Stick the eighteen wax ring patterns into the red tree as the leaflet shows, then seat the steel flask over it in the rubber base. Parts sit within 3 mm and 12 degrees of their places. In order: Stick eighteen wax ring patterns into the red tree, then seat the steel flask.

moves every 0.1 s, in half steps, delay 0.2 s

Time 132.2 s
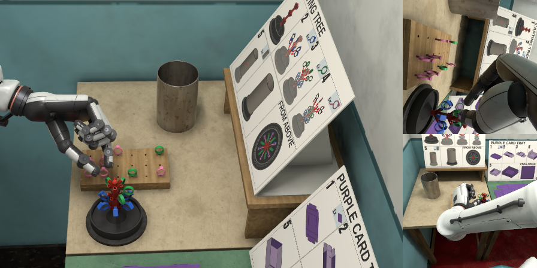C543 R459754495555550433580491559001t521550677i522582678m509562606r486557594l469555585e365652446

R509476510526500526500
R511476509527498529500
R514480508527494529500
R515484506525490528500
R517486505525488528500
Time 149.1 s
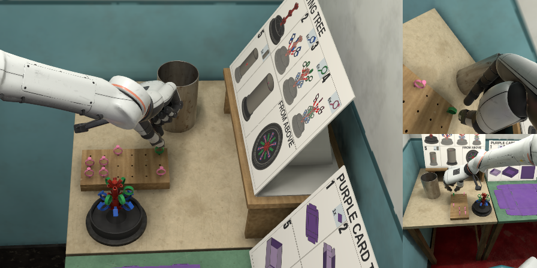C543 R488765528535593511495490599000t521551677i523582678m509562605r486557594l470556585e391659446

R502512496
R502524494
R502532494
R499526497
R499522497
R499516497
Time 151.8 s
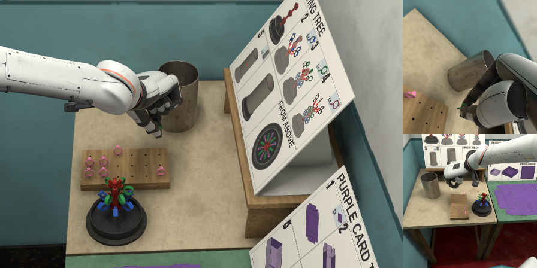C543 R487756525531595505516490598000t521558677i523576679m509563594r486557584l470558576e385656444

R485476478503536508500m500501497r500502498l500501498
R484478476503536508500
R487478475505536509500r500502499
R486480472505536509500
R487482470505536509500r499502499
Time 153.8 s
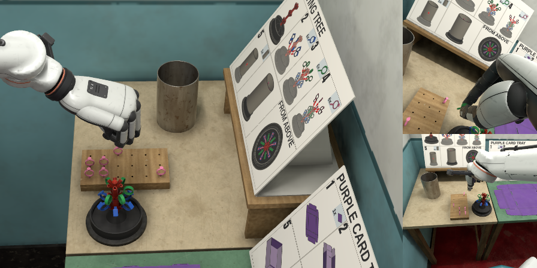C543 R470743501517598509599484496000t521558677i523576679m509564589r485561580l469559572e355650427

R482502477506536501500
R483502478507536499500
R483502478507538499500
R483504478508538501500
R482504477508536501500
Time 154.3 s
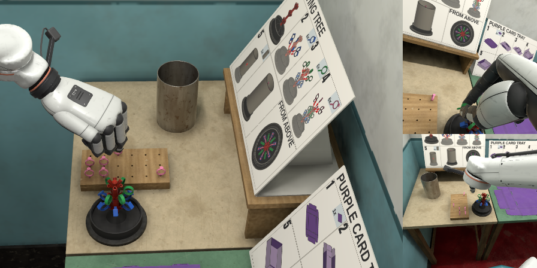C543 R466743496522597511591484461000t521558677i523576679m509564589r485561580l469559572e354650426

R482504477507536499500
R480504476507538499500
R480506476509538499500
R478506475509536499500
R476506475508536501500
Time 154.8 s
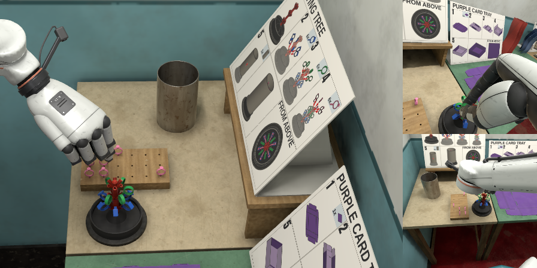C543 R461743490528595512571488431000t521558677i523576679m509564589r485561580l469559572e355650428

R476506475508538501500
R476508475509538499500
R476510475509536499500
R479510478509534499500
R487508486504522502500
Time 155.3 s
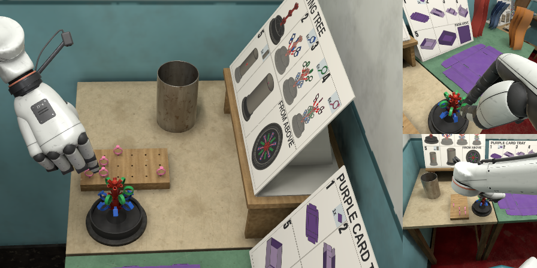C543 R455745483534593510543494410000t521558677i523576679m509564589r485561580l469559572e357650429

R493504495501508503500
hold
R501500498
R499502497499502502500
R495506491503514499500
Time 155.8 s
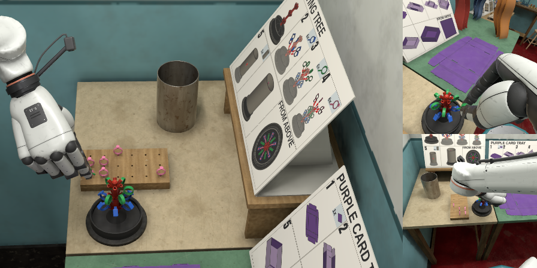C543 R453746481536593509531498405000t521558677i523576679m509564589r485561580l469559572e357650430

R491512485508528497500
R494516484509534495500
R503522488506532496500
R518528494503520499500
R526530500
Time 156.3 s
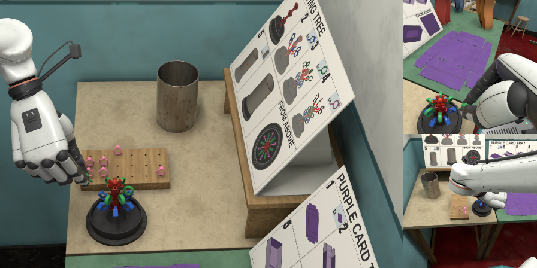C543 R452749479540592506510502401000t521558677i523576679m509564589r485561580l469559572e359650433

R523524501
R515514500
R507504499
R501500498
hold
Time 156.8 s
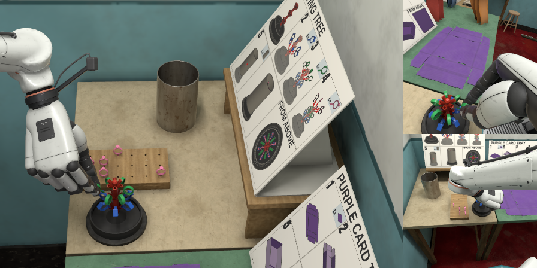C543 R458755479540592504504502400000t521558677i523576679m509564589r485561580l469559572e366651439

hold
R502500501
R503502503
R504504502
R504506500
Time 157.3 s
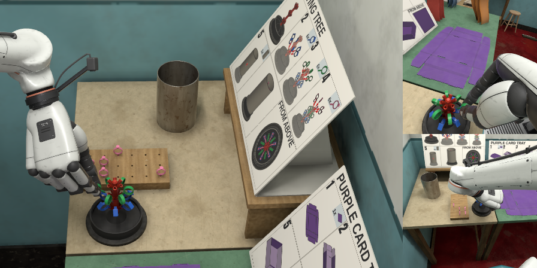C543 R458755479540592504505502400000t521558677i523576679m509564589r485561580l469559572e366651440

R507506499
R506506501
R506506501
R507506499
R507504499t502509497
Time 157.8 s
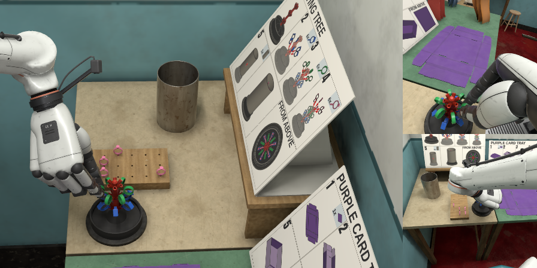C543 R459757479540592504505502400000t521558677i523576679m509564589r485561580l469559572e367652441

R504504500
hold
hold
hold
Rt501504499i501496499
Rt500501500i500499500
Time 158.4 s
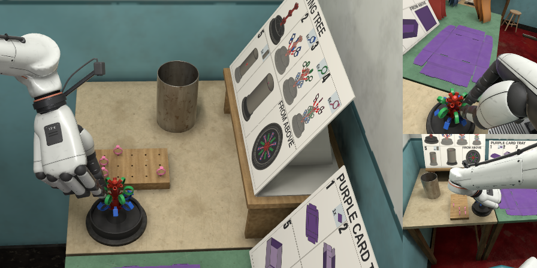C543 R461759480540592504505502400000t522558677i523576679m509564589r485561580l469559572e369652442

Rt500499500i500501500
Rt500499500i500501500
Rt500498499i500502499
Rt500497500i499503500
Rt500496500i499505500m500499506r500497504l501498504
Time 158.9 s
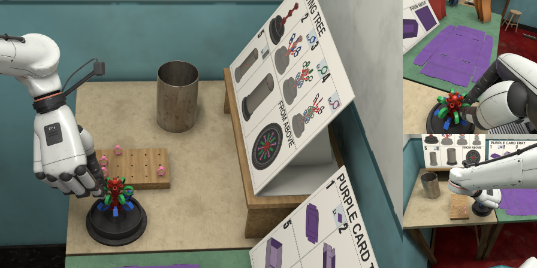C543 R461759480540592504505502400000t521556677i523577679m509564589r485561580l469559572e369652442

Ri499503500r501496505l500498504
Rm500498511r501496506l501497508
Rm499500506r500499508l500499505
Rm499502505l501500504
Rm500500503r500501505l501500502
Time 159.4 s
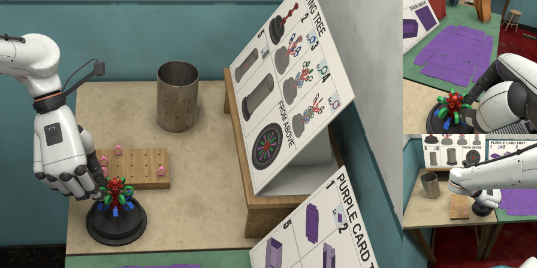C543 R461759480540592504505502400000t521552677i523581678m509562599r486556586l469556579e369652442

Rm500500503r500500503l501500502
Rm500500502l500500502
Rm500500502l500500502
R494498498t500498500i500501500m500499502
R486498496l501499501
R476492496
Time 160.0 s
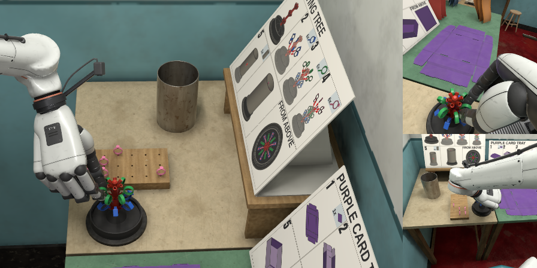C543 R461759480540592504505502400000t521552677i523581678m509563604r486557593l469556584e369652442

R467482495i500501500
R467476495500494500500
R475476498497480503500
R482474501496468505500
R488474502495464507500
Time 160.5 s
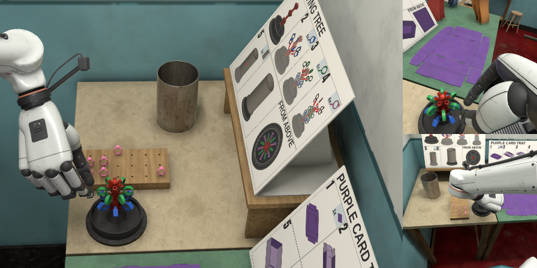C543 R454755479540592505509502400000t521551677i523582678m509562605r486557593l470555584e364651438

R492476503493464506500
R497476507492464503500
R501476509492464503500
R504476510490464502500
R506476511491464501500
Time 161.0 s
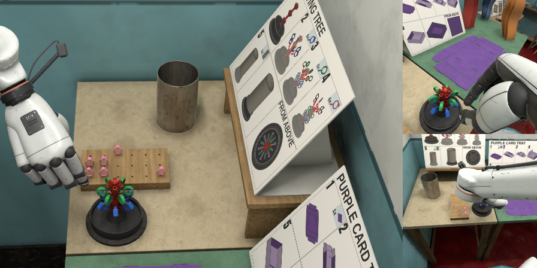C543 R451748481532594512542497409000t521551677i523582678m509562605r486557593l470555584e355650427

R508478512491464501500
R508480512491464501500
R508480512491464501500
R509482510491464501500
R511482511492464499500
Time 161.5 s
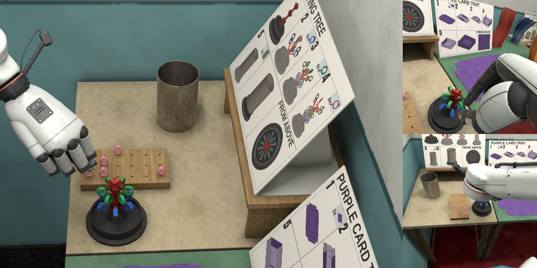C543 R453743485526596513571490430000t521551677i523582678m509562605r486557593l470555584e350650420

R511484511492464499500
R508486512492464499500
R509488510492464499500
R507488509492464499500
R507490509492466499500
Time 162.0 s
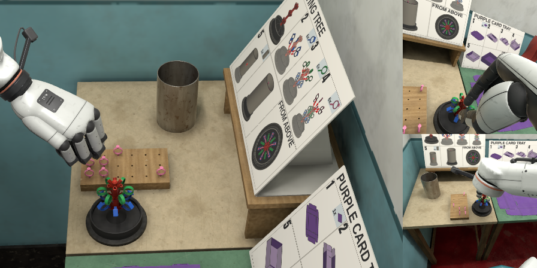C543 R455739488521597512591485460000t521551677i523582678m509562605r486557593l470555584e345651415

R507492509492464499500
R507494509494464499500
R507496509494464499500
R505496509494464498500
R504498510494464498500
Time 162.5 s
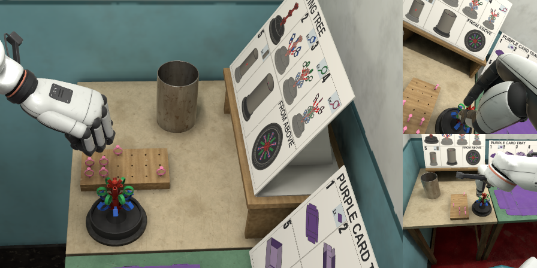C543 R457737491517598510599483495000t521551677i523582678m509562605r486557593l470555584e341652413

R502502510492464499500
R502506510492464499500
R503506512492464499500
R502508512493464497500
R501510513493464497500
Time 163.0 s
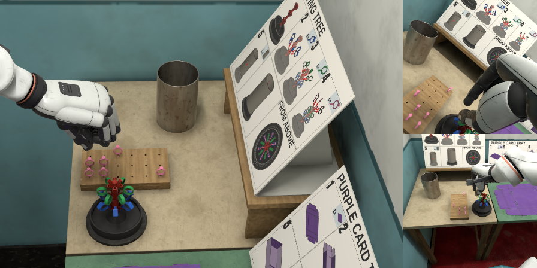C543 R457738494515599507594484531000t521551677i523582678m509562605r486557593l470555584e339652415

R501512513493464497500
R500516515491466496500
R499520517491466496500
R497522518492466494500
R497522516492464494500
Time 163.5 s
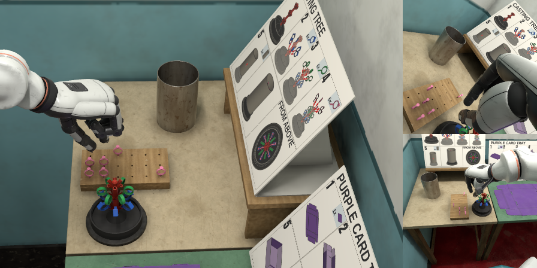C543 R458741498518598502577485563000t521551677i523582678m509562605r486557593l470555584e341651418

R497524516492464494500
R497528516492464494500
R497528516492466492500
R497530516494464493500
R496530514496464494500
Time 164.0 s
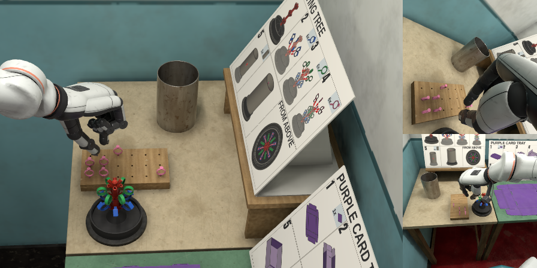C543 R458748502524597499550489586000t521551677i523582678m509562605r486557593l470555584e347650423

R498530510497464492500
R499532508499464493500
R499532508499464493500
R500530504499464493500
R499530502501464494500
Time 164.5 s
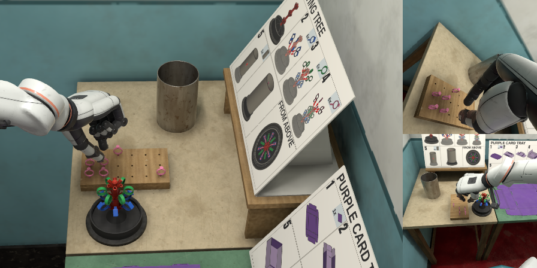C543 R458756506532595504517491598000t521551677i523582678m509562605r486557593l470555584e355650427

R500522500502474494500
R498510499
R498502499
hold
hold
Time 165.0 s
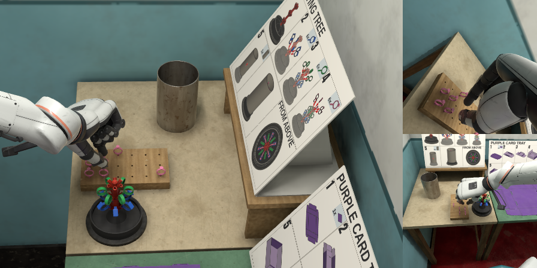C543 R458762507535593511494490599000t521551677i523582678m509562605r486557593l470555584e362650431

R499508497
R499516497
R499514497
hold
hold
hold
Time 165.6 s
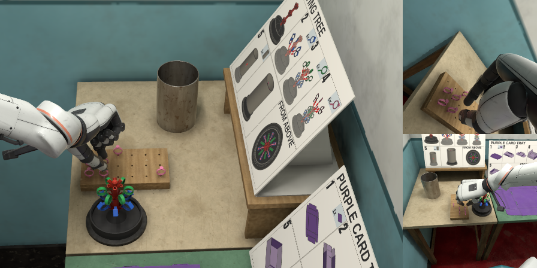C543 R458764507535593511495490599000t521551677i523582678m509562605r486557593l470555584e364650431

R502514501
R504528502
R502532501
R500528500
R499520497
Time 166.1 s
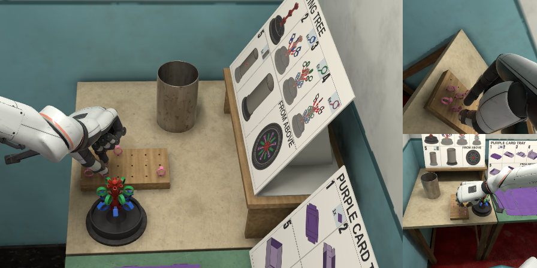C543 R459768508535593511495490599000t521551677i523582678m509562605r486557593l470555584e366651432

R499516497
hold
R498502499
hold
hold
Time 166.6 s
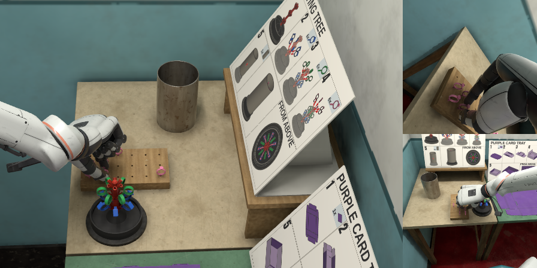C543 R459773508535593511495490599000t521551677i523582678m509562605r486557593l470555584e369651434

Rt500503500i500497500
Rt500506500i500495500
hold
Rt500505500i501495500
Rt500501499i500498499
R501494498t501504498i501495498m500500498r500501498l500501498
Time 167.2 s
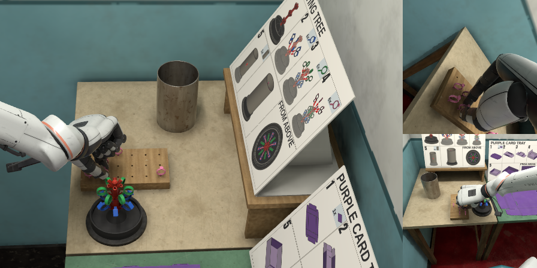C543 R459773508535593511495490599000t521555677i523578678m509562605r486557593l470555584e369651434

R501486498t501505499i501495499m500500495r500500496l501500496
R499476497t500505499r500500496l501500496
R498468499t500503499i500497499m500500495r500500496l500501496
R500456500t500503499m500500496r500501497
R500448500499500502500
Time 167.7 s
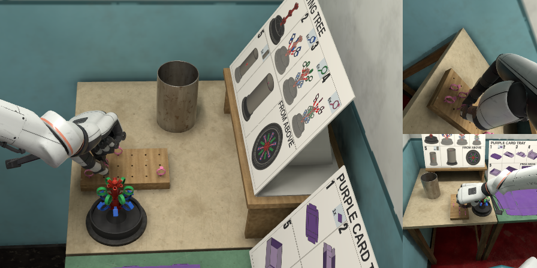C543 R459769507535593511495490599000t522558676i524574678m509562600r486557589l470556580e367651433

R501448498498502504500r500502498
R503452499497504507500t501504499i501497499m500500499l501500499
R502458501495508513500i501496499m500501498r499501497l501501498
R503460503493512517500t501505499i501495499m500501497r499501497l500501497
R505462504491520520500m500501496r499501497
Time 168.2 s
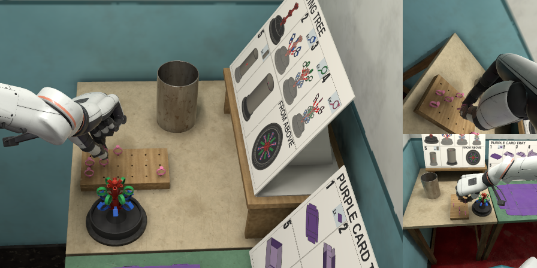C543 R459757507532594509497492600000t522559676i524574678m509562597r486559586l470557578e361650430

R506466502491526522500i501494498r500501497l500501498
R507468503491528522500t501506498m500500497r500501497l501501498
R507470503493532521500t501507498r500501498
R506474501494534515500m500501498r500501498l500500498
R504474500493536510500m500501498l500500499
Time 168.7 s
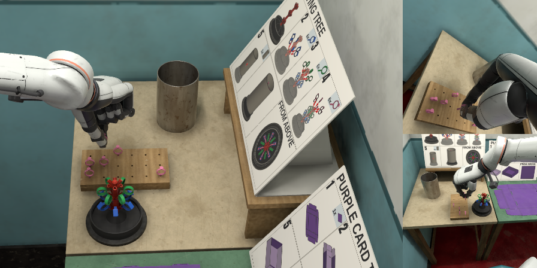C543 R460747508513599497520501598000t522559676i524573678m509563591r486560581l469559574e363650431

R503476499494534504500
R503478499492532499500
R503480499491532492500
R503480499489532485500
R501482498487530479500
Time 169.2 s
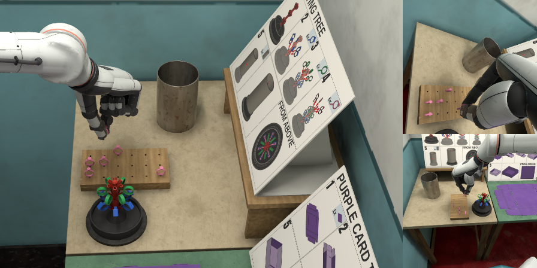C543 R461742507504599487550509586000t522559676i524574678m509564589r486560580l469559573e361650431

R501486498486526477500
R501488498487522475500
R501490498487520475500
R501492498485518474500
R500494500483516473500
